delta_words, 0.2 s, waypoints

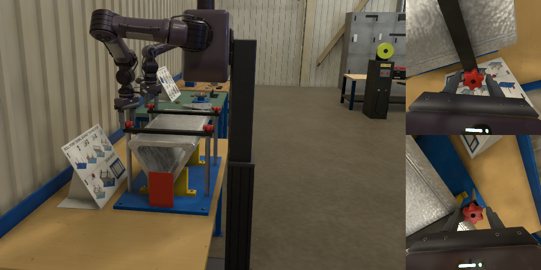R -270 401 2018, 0 100 0, -85 0 53, 59. L -319 404 1620, 1 100 0, -48 0 -88, 59. Base. Camera 715, 0 27 96, 100 -2 0

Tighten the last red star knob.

L right 1 down 1 ccw 26
